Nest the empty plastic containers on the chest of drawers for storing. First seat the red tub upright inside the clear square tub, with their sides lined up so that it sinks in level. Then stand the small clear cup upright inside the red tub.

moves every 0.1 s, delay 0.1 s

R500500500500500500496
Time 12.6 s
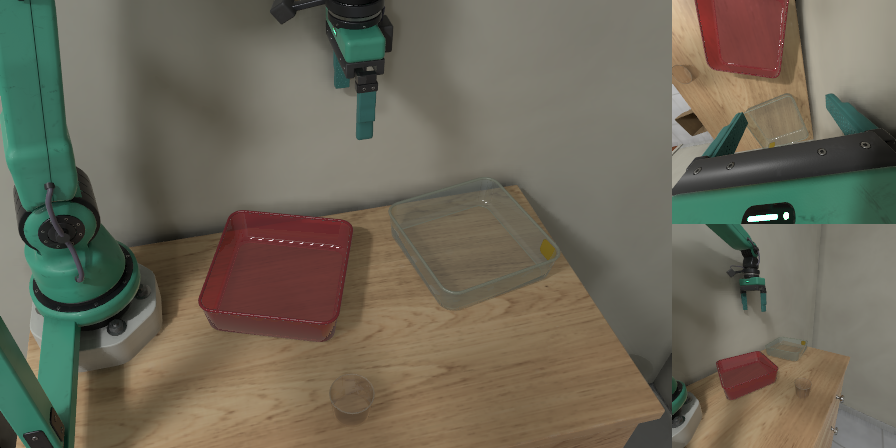C544 R504626431500600500477500597110

R500503498500497500500
R499507495500494500489
R499513490500488500500
R499518486500482500492
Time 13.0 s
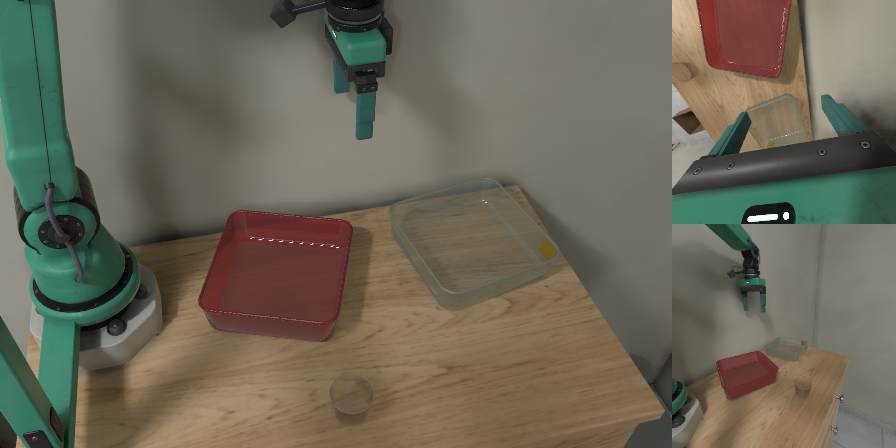C544 R504628431500600500474500596099

R498522483500478500500
R498525481500476500492
R498526480500475500500
R498526479500475500493
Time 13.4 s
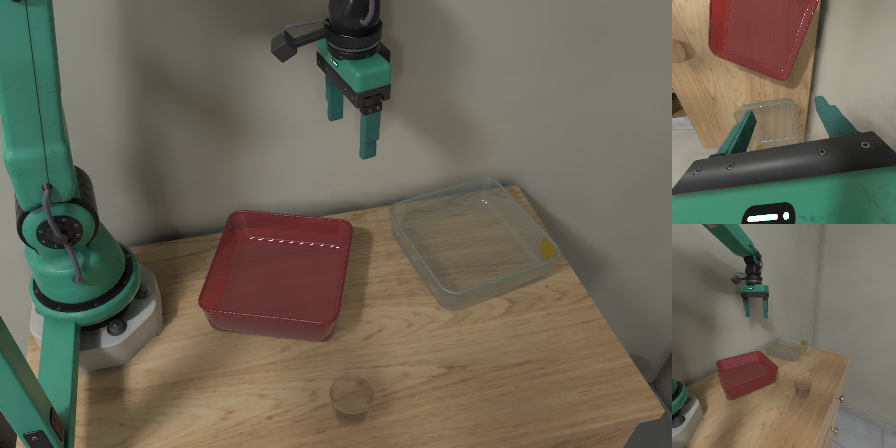C544 R503634426500600500452500588083

R498526479500474500500
R498526480500474500492
R498527480500474500500
R498527480500475500493
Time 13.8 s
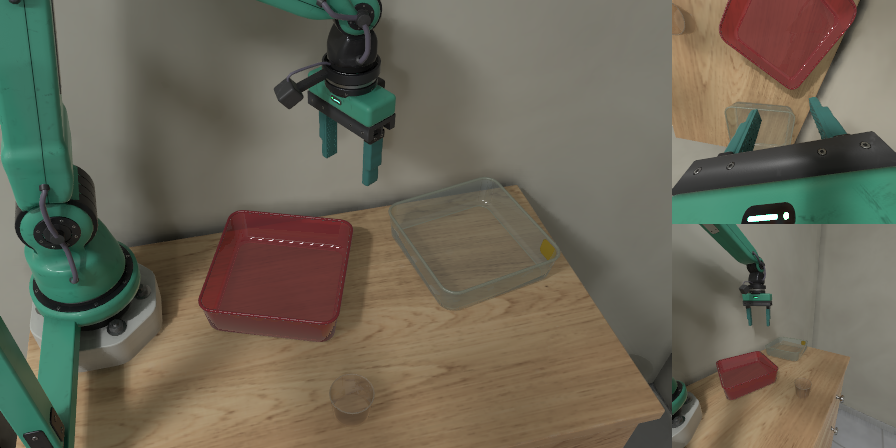C544 R503642419500600500430500571068

R498526480500475500500
R498526480500475500492
R498526480500475500500
R498527480500474500493
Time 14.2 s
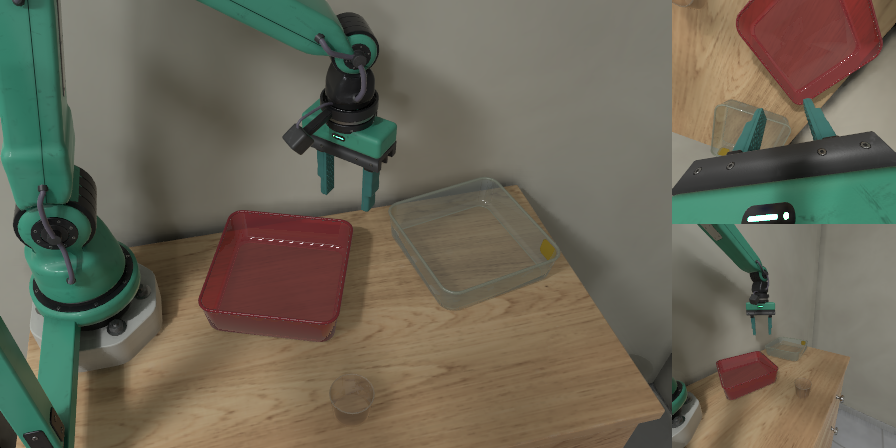C544 R502651413500600500413500550053

R498531480500474500500
R498536480500475500500
R498538483500479500500
R498538487500484500500
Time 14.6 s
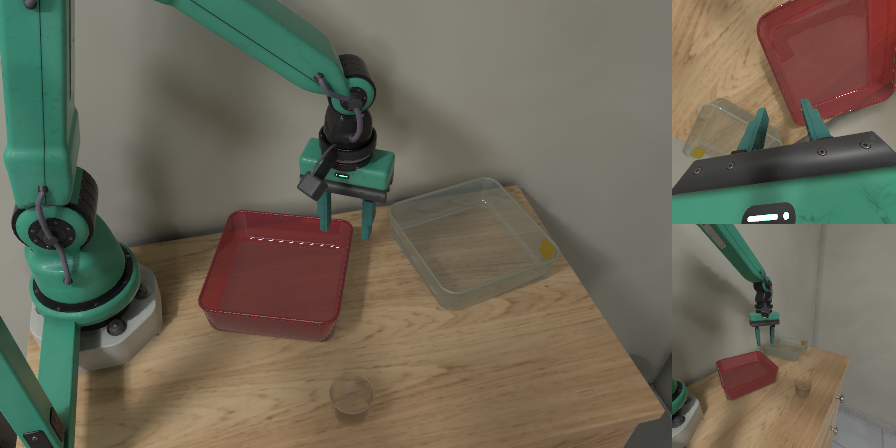C544 R502661407500600500403500525046

R499529492500490500500
R499518496500495500497
R500508498500498500497
R500503499500499499497
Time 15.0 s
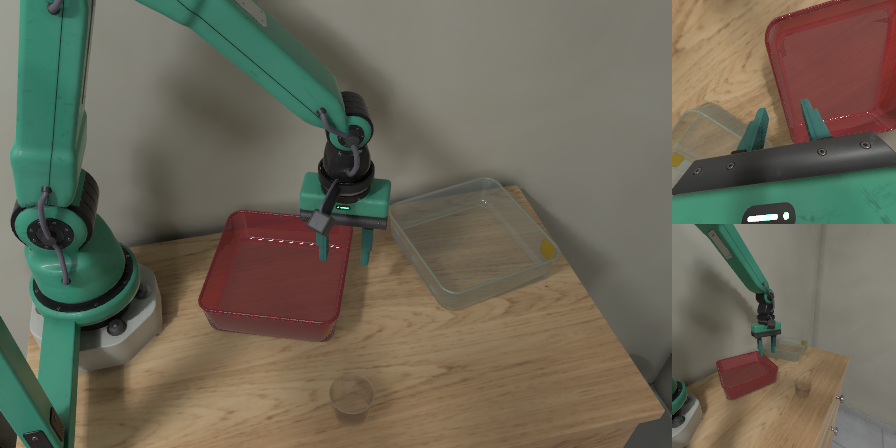C544 R501669404500600500401500514046

hold
R500500500500500500500
hold
hold
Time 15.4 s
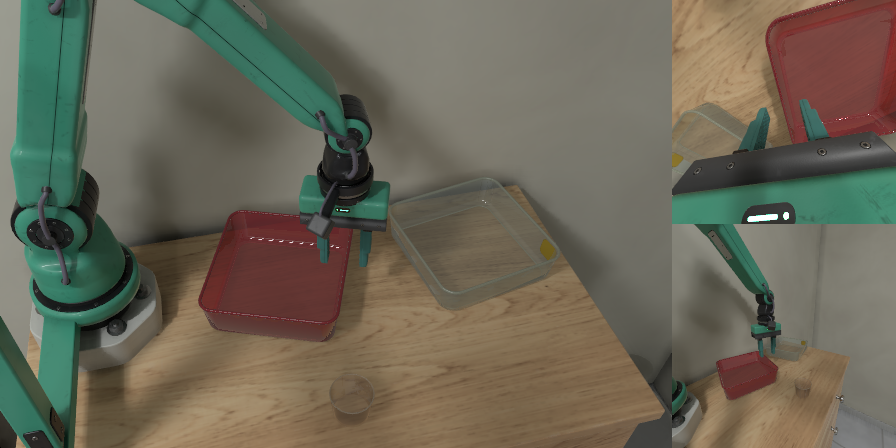C544 R501670404500600500401500513043

hold
R500508500
R501515500
R501521500
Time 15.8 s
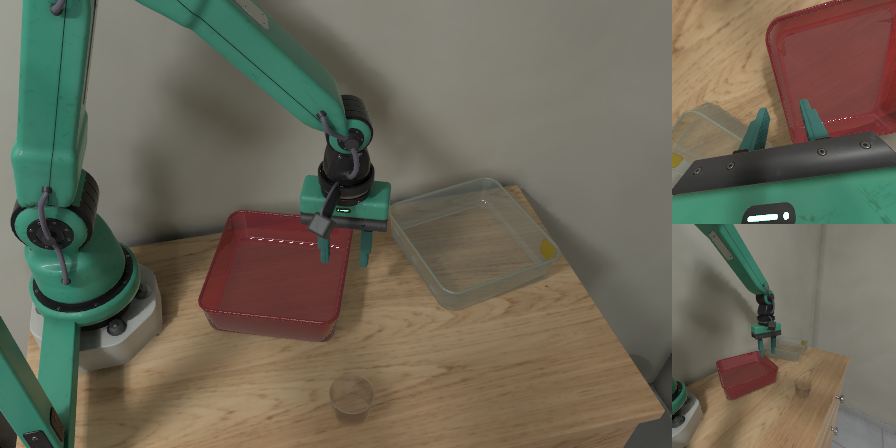C544 R501671404500600500401500513043

R501521500
R501515500
R500509500
hold
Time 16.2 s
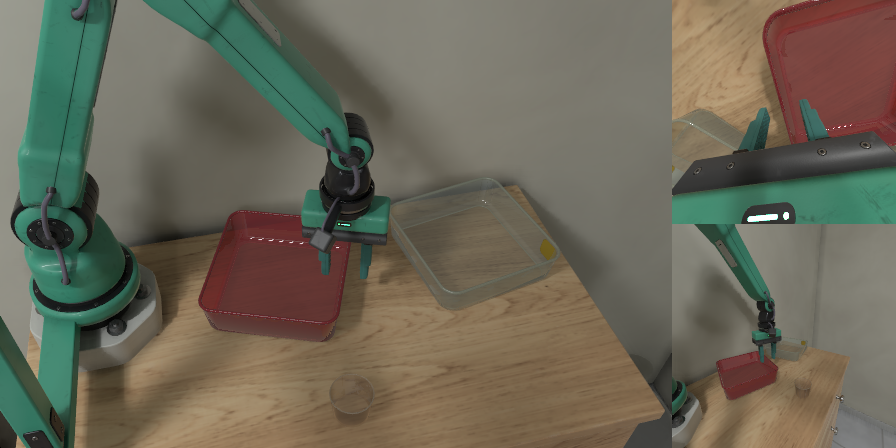C544 R502676404500600500401500513043

hold
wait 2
R500500500500500500460
R500500500500500500460
R500500500500500500460
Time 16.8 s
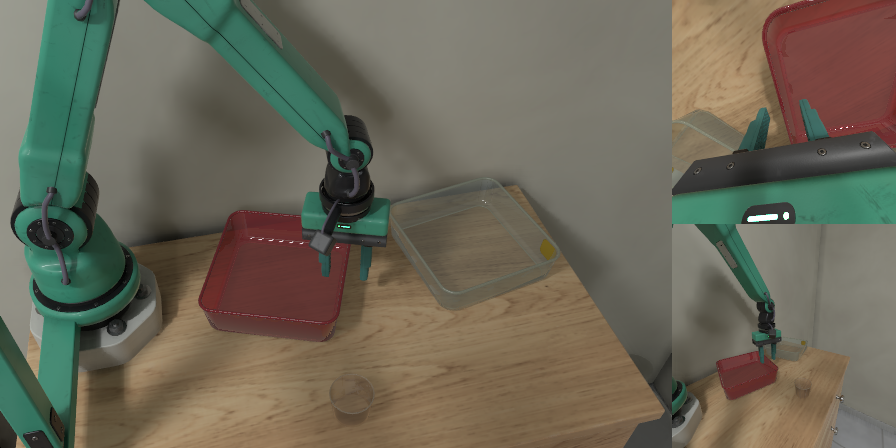C544 R502677404500600500401500513043

R500500500500500500465
hold
hold
hold
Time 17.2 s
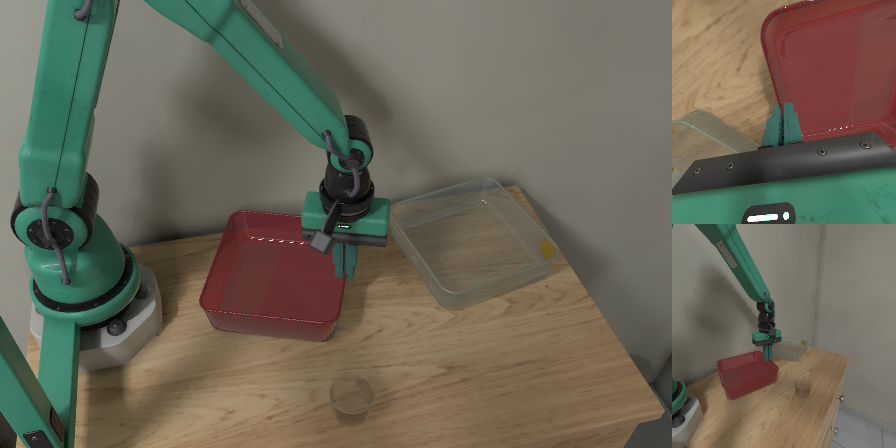C544 R502677404499600500401499513003

hold
R500489500
R500477500
R501460500
R503449500
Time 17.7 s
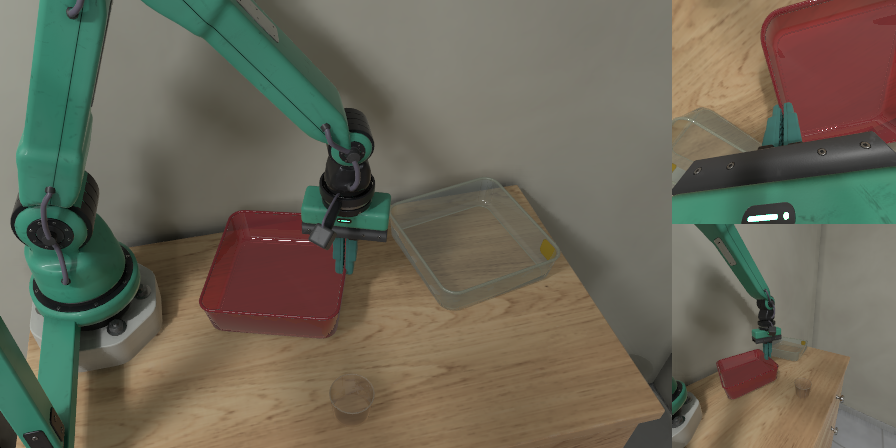C544 R502673404500600500401500513002

R509443503500498500500
R519445508500496500500
R534458515500492500500
R548472521500489500500
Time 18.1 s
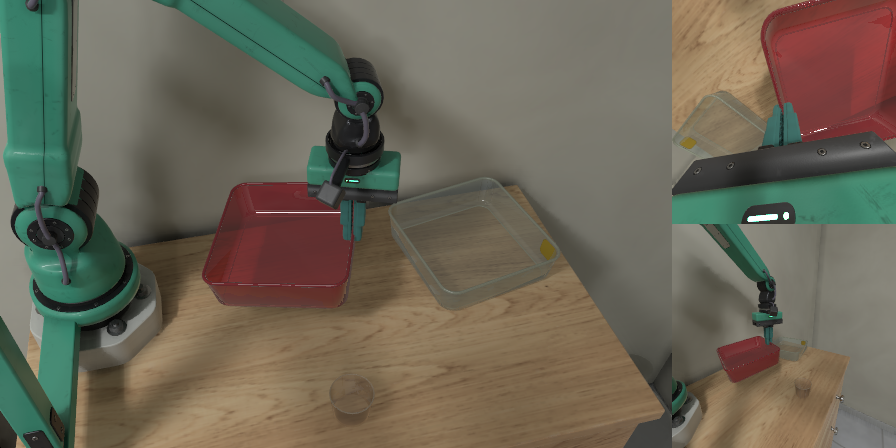C544 R505657405500600500401500511002

R558486525500486500500
R564494528500485500500
R566499529500485500500
R566500529500485500500
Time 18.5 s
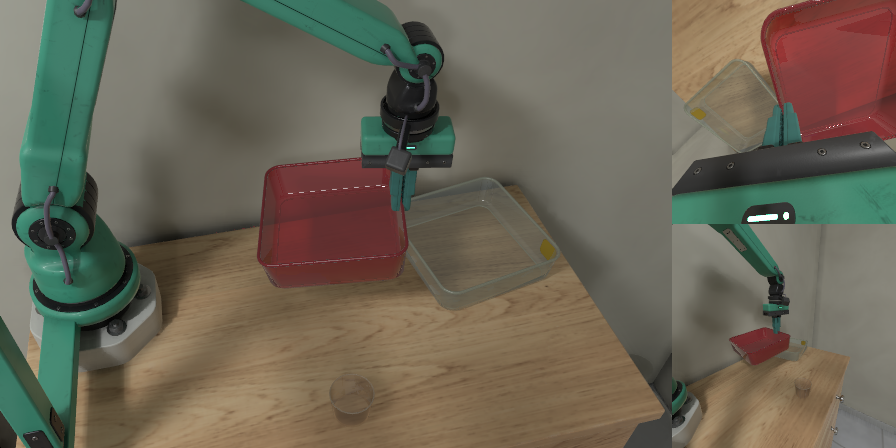C544 R523651413500600500400500496002

R566501529500485500500
R566500528500485499500
R564501528500486499500
R562501527500486499500
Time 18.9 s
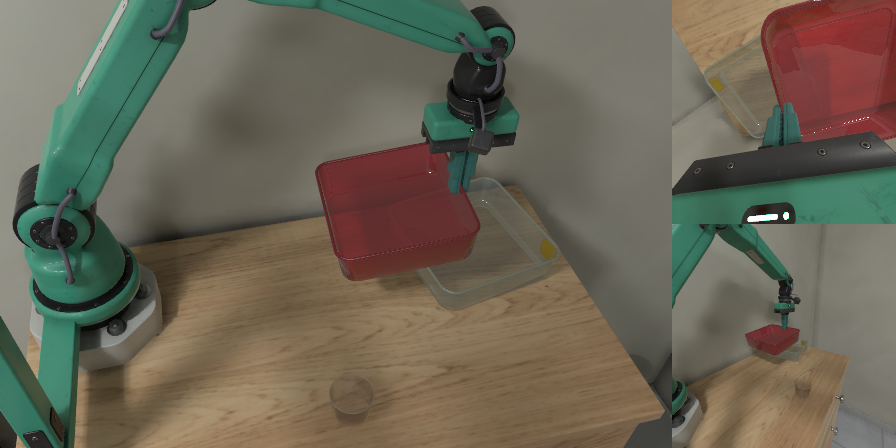C544 R543651422499600500402499480002

R557501525500487499500
R552501522500488499500
R546502520500489500500
R537508516500492500500
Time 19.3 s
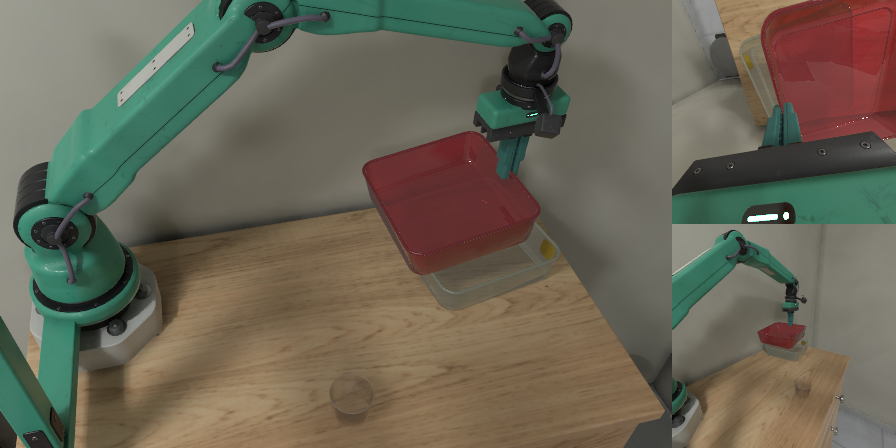C544 R561652429500600500406500467002

R528514512500494500500
R517513508
R509508504500498499500
hold
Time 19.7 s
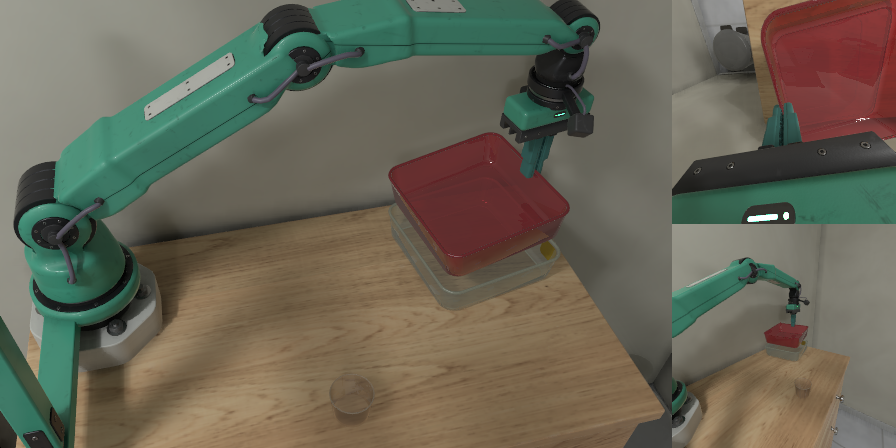C544 R569655433500600500408500461002

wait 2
R500500500
R500501500
R499507500
R498515499
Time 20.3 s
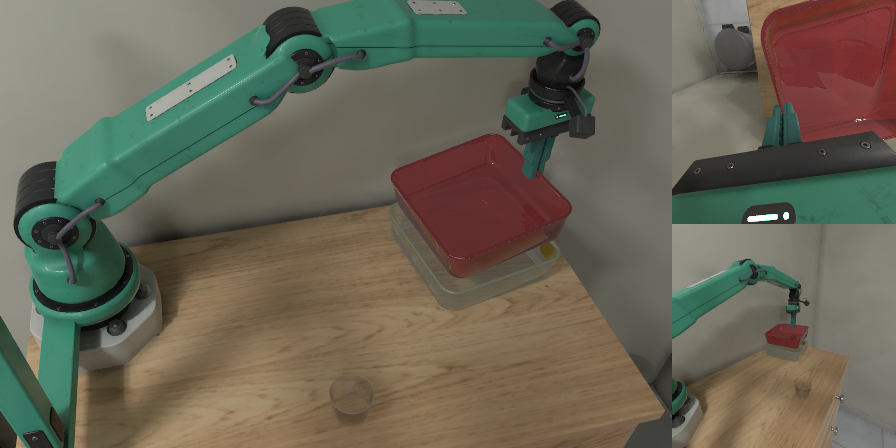C544 R570656433500600500408500460002

R498522499
R499524499
R500523500
R500522500
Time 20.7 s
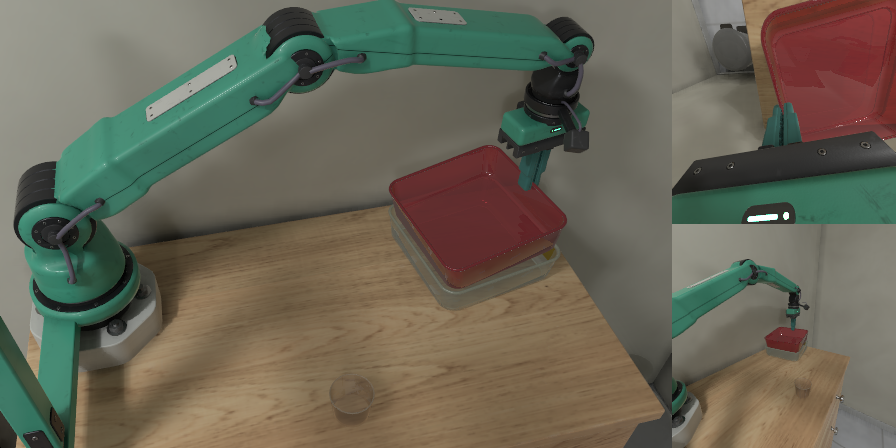C544 R570662433500600500408500460002

R501520501
R501519501
R501518501
R502517501
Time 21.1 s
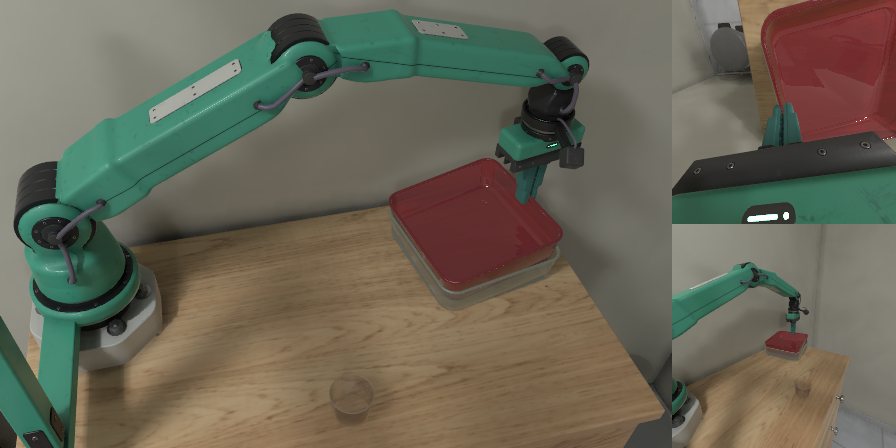C544 R570668433500600500408500460002

R502517501
R502517501
R502512501
hold
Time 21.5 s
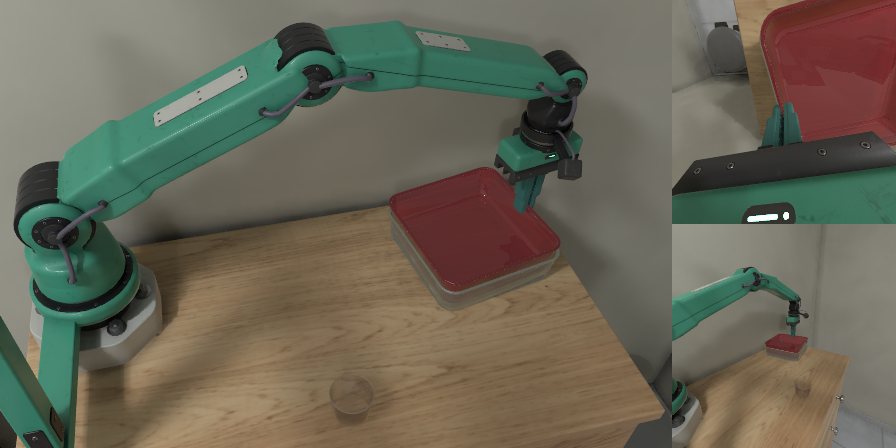C544 R570673434499600500408499460003

hold
hold
R501504500500500499523
hold
hold
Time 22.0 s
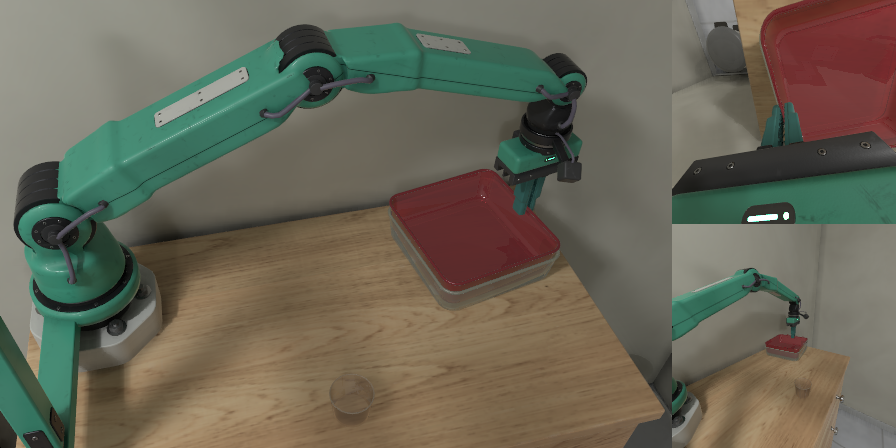C544 R570674434499600500408499460015

hold
hold
hold
R500488500
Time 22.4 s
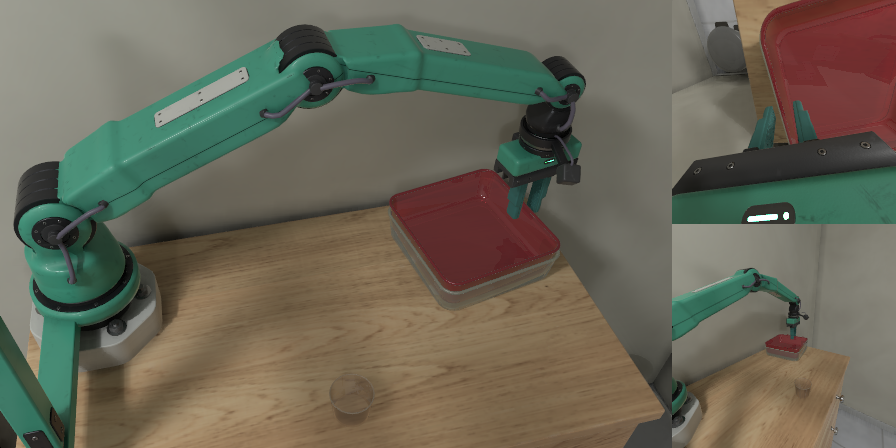C544 R571675434500600500408500460026

R498477498500500500505
R489469487
R478470474500500500511
R467478462
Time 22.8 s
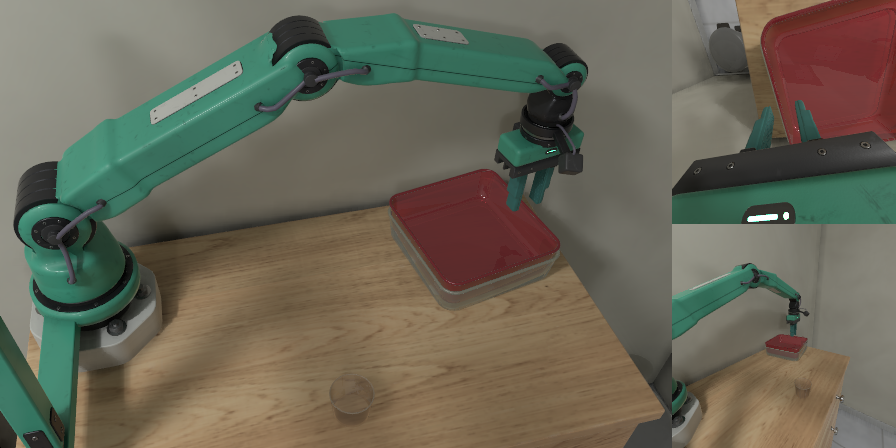C544 R569668432500600500408500460037

R459488454500500500506
R454496448
R451499445500500500506
R450500444
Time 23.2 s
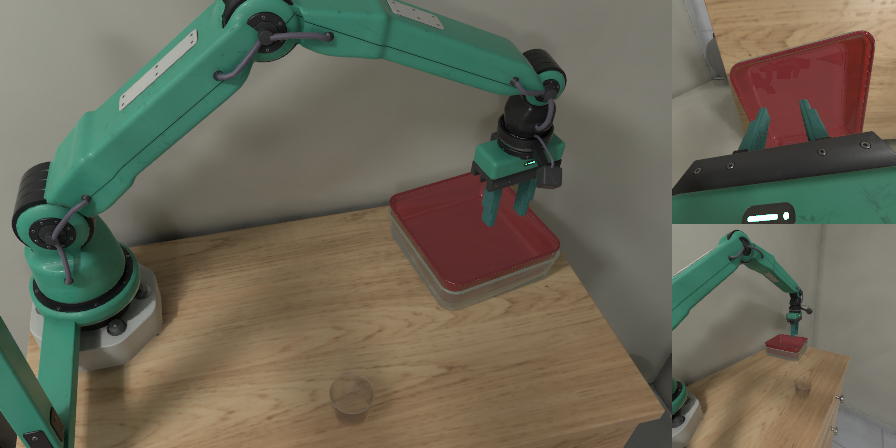C544 R557664418501600500408501460049

R449500444500500501506
R449501444
R449501443500500501507
R449501443
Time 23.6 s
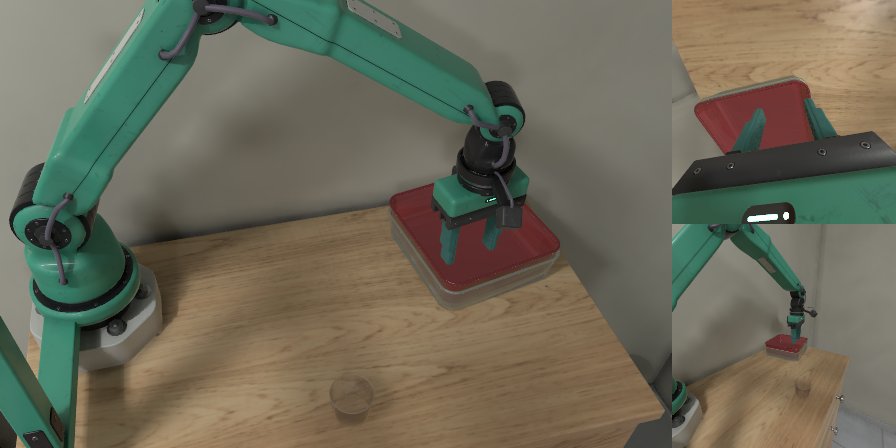C544 R542664400500600500408500460062

R449501443500501500506
R450501444
R450501444500500501506
R450500444
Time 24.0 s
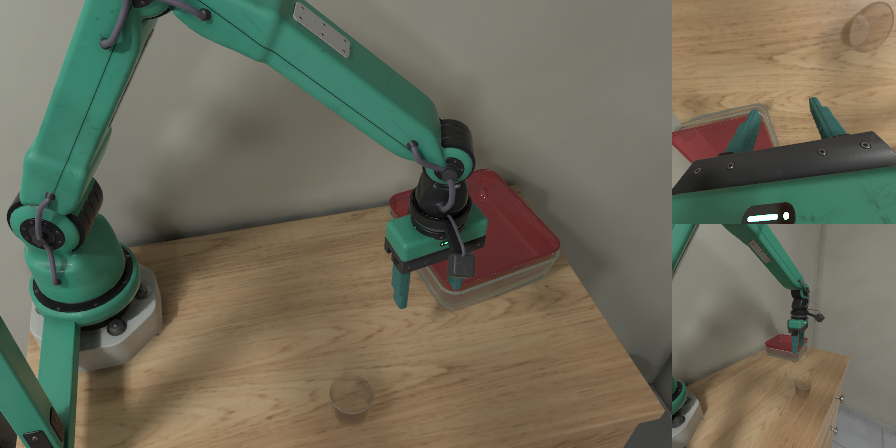C544 R526665383501600500408501461074

R450501444500500501505
R452506446
R455514449
R465522461
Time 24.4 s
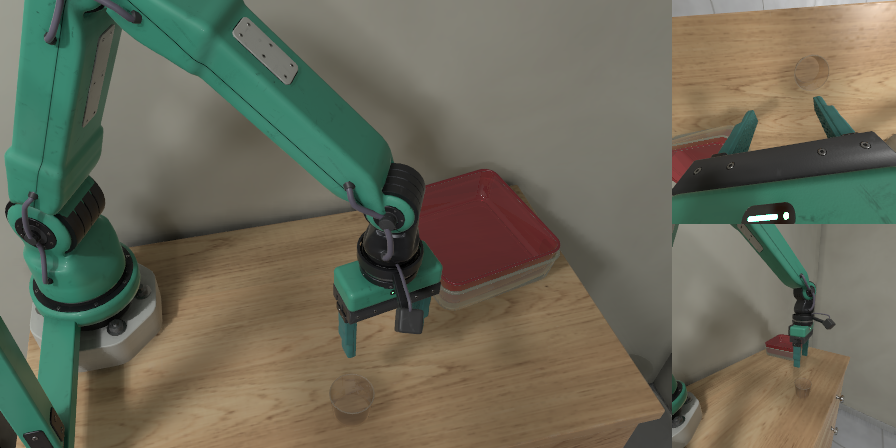C544 R511666365500600500408500461079

R477527475
R488523488
R495515495
hold
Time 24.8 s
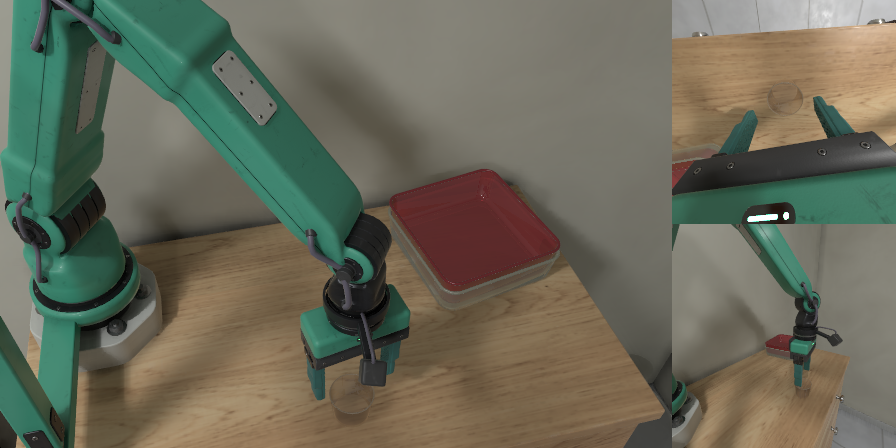C544 R504673357500600500408500461079

hold
hold
hold
R500507500
R500513499
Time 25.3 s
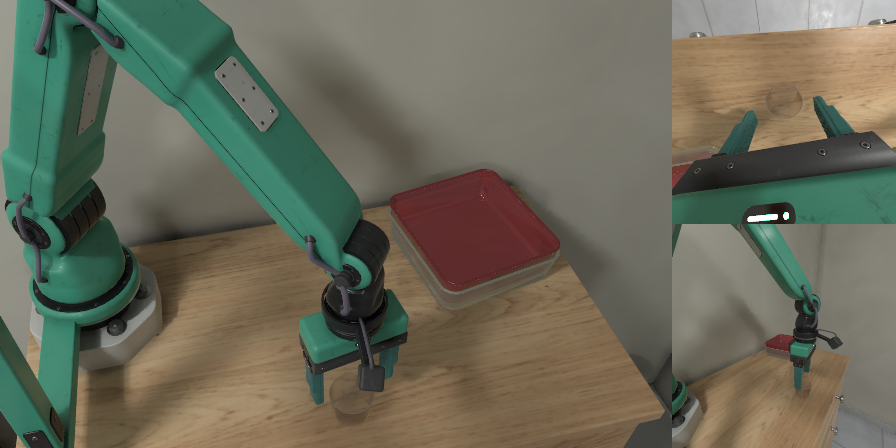C544 R503674357500600500408500461079

R500521499
R500525499
R500525500
R500522500
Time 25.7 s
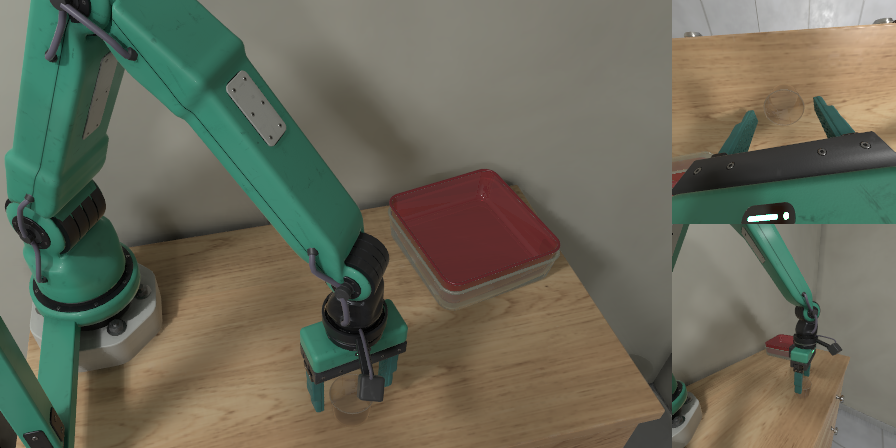C544 R503679357500600500408500461079

R500515500
hold
hold
hold
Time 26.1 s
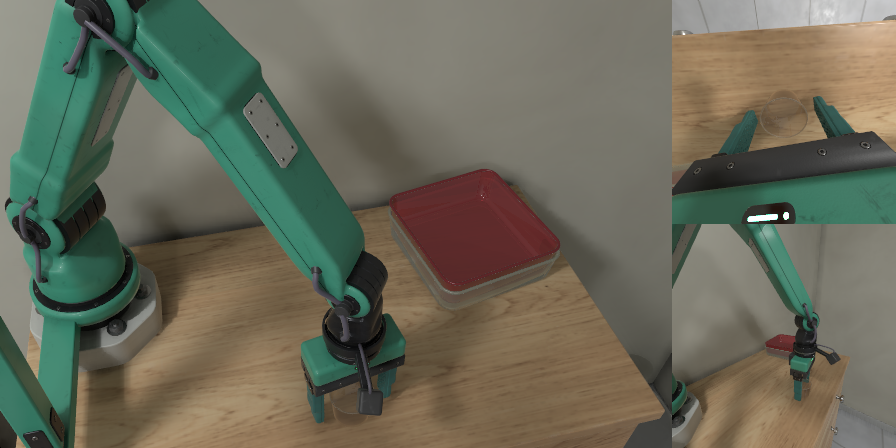C544 R503685357500600500408500461079

hold
R500500500500500500469
hold
hold
hold
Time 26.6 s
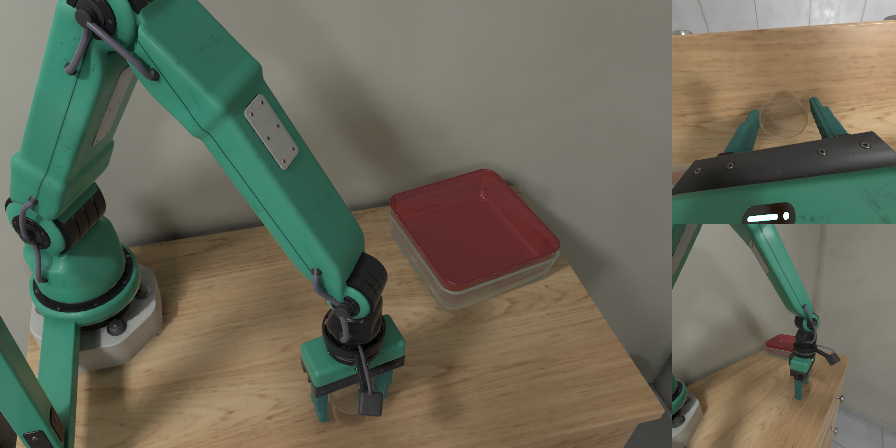C544 R503685357500600500408500461058

hold
hold
R500500500500500500493
R500500500500500500504
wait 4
R500489500
R500477500
R501459500
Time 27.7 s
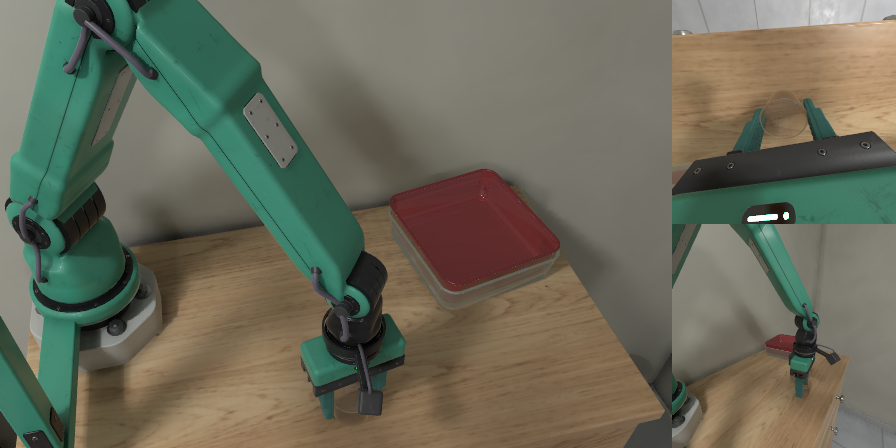C544 R503684357500600500408500461053

R502447503
R508442512
R516447524
R526462538
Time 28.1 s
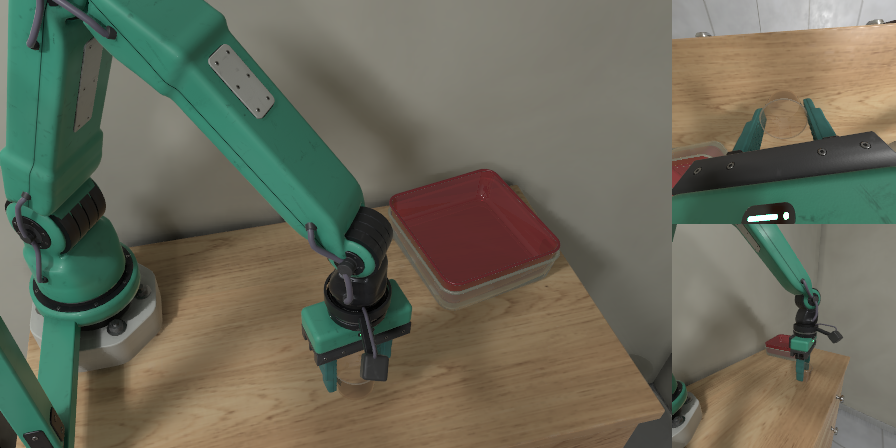C544 R505668358500600500408500461053

R533478549
R537490556
R539497558
R540499559
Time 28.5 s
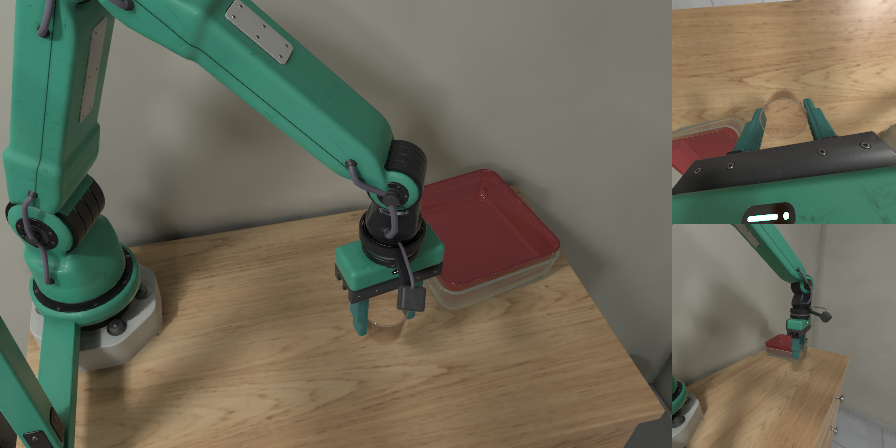C544 R514661373500600500408500461053

R541500559
R541500560
R540501560
R540501560
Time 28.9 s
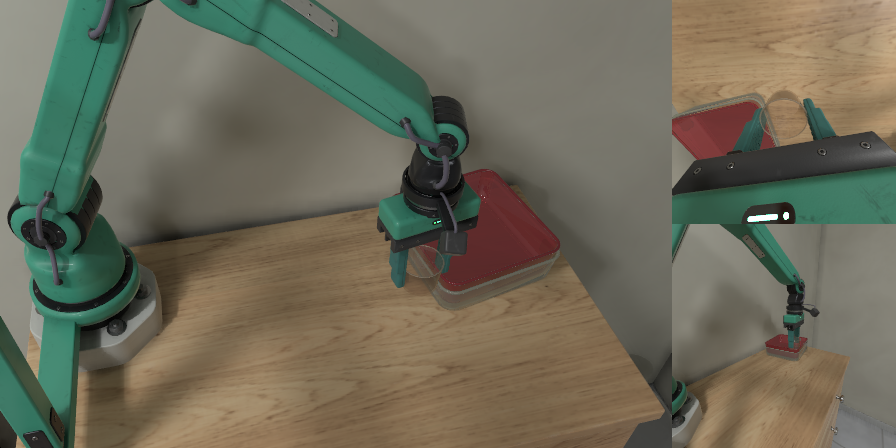C544 R527660391499600500408499461053

R540501560
R541501560
R540504558
R536516553
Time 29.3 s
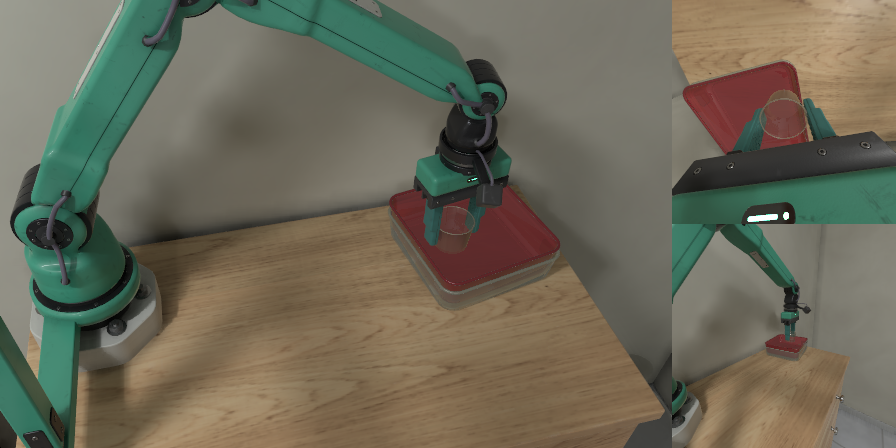C544 R540661410499600500408499461053

R530529545
R521536531
R512534518
R505524508
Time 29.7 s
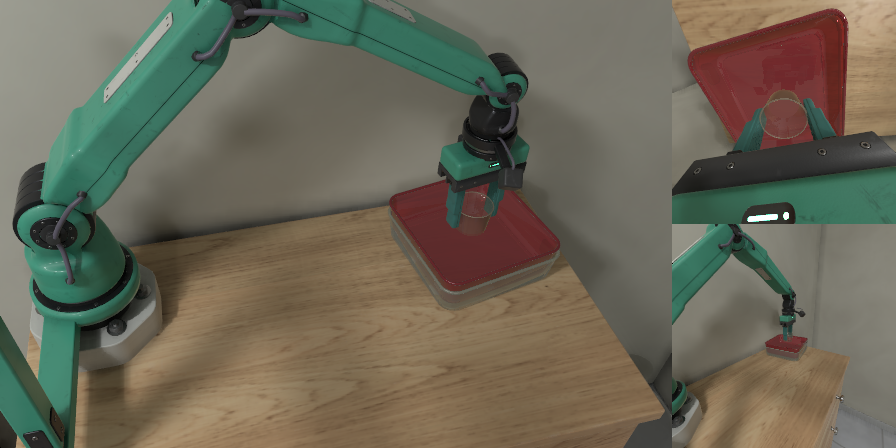C544 R548669423499600500408499461053

R502513503
hold
hold
hold
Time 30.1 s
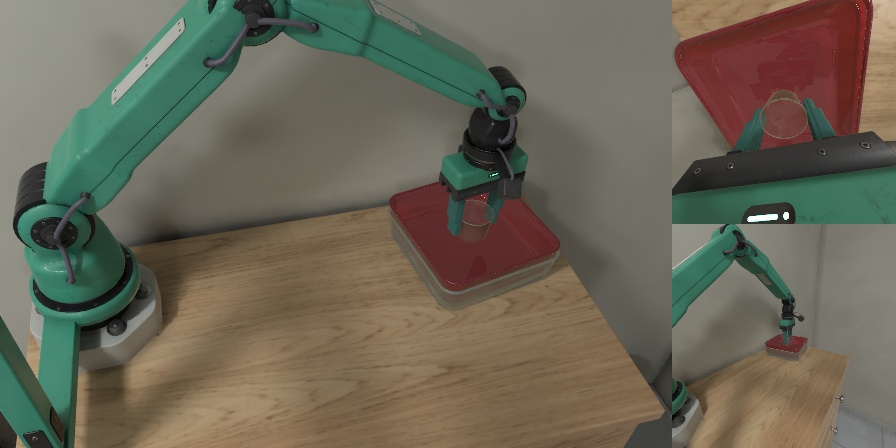C544 R549673424500600500408500461053

hold
R500507499
R500513499
R500517500
R500518500
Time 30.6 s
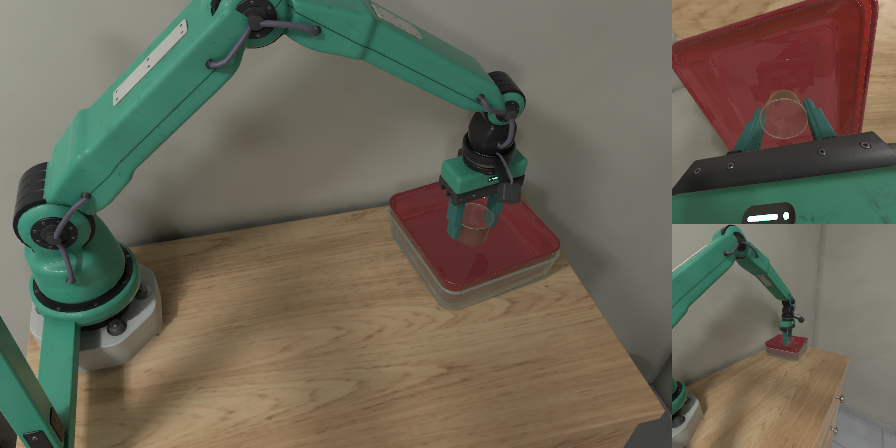C544 R549675424500600500408500461053

R500516500
R500513500
R500509500
hold
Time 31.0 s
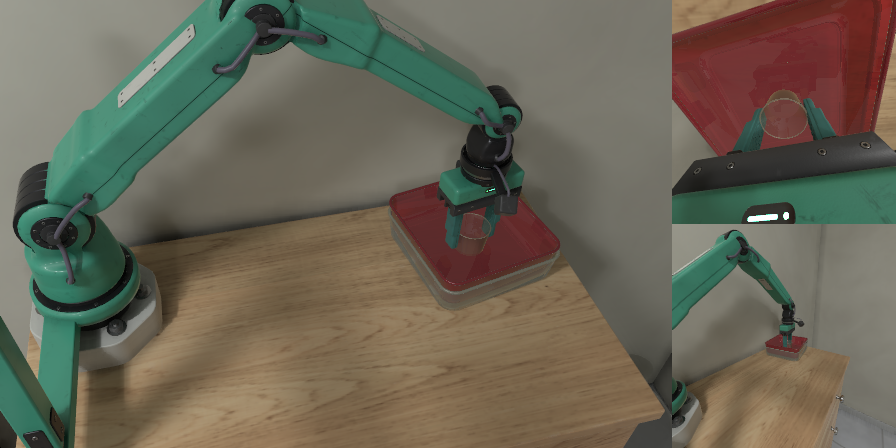C544 R549680424500600500408500461053

hold
hold
R500501500500500500523
hold
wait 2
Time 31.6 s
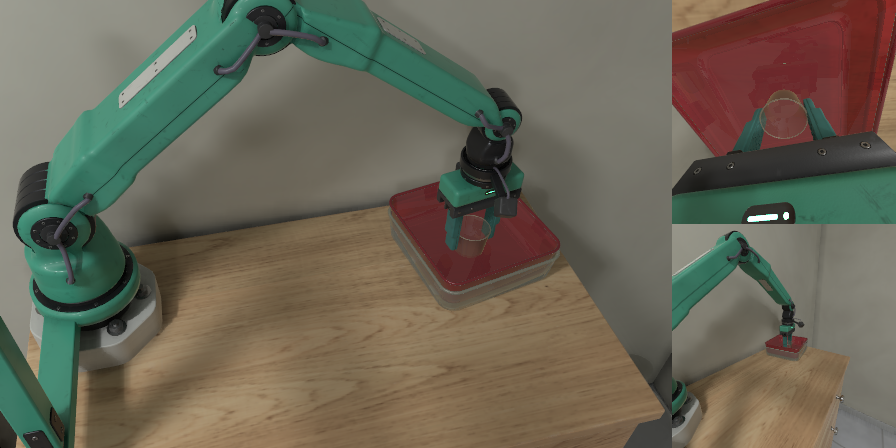C544 R549681424500600500408500461054

hold
hold
R500495500
R500487500
R500475500
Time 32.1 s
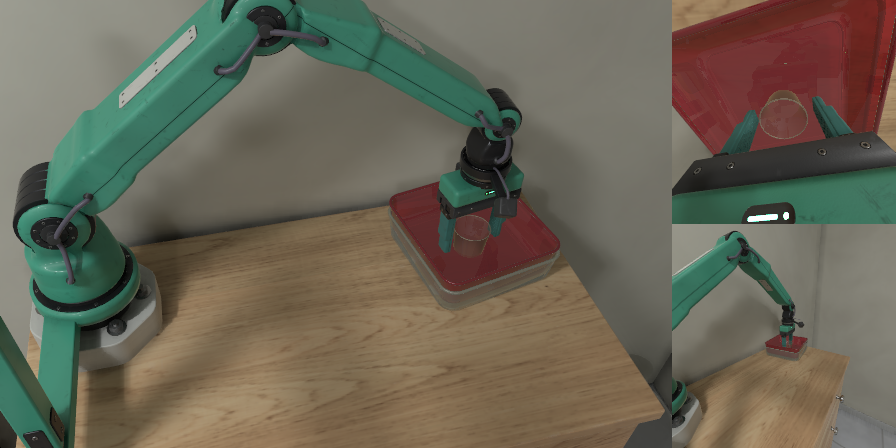C544 R549680424500600500408500461076

R500462500
R500453500
R500447500
R500451500
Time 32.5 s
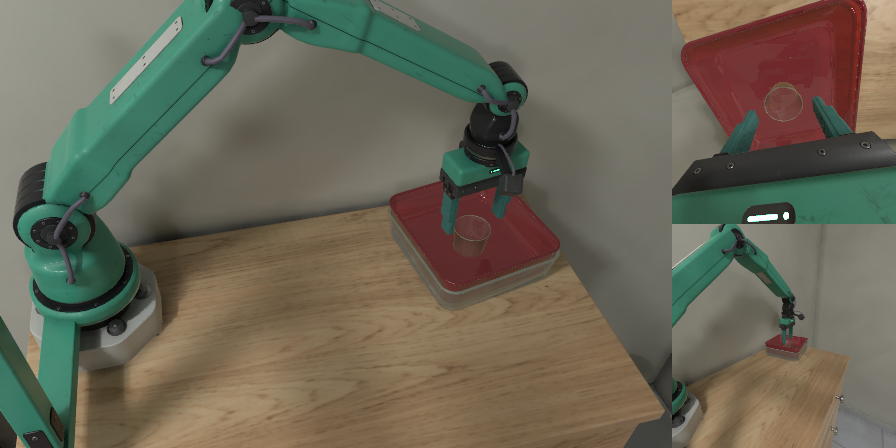C544 R549669424500600500408500461076

R500460500
R500472500
hold
hold
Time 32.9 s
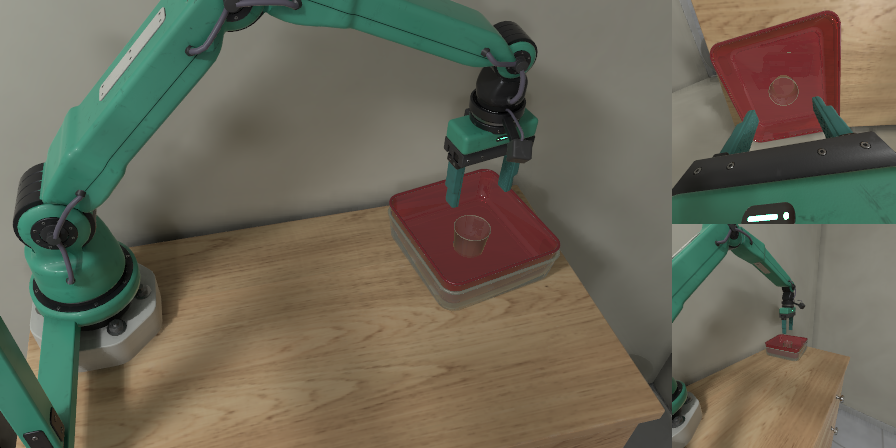C544 R549657424500600500408500461076

hold
R500499500
hold
hold
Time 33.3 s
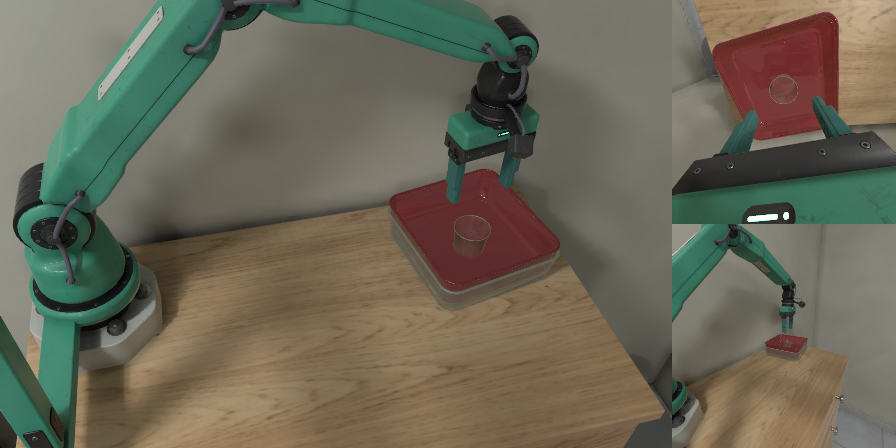C544 R549656424500600500408500461076

hold
hold
hold
hold
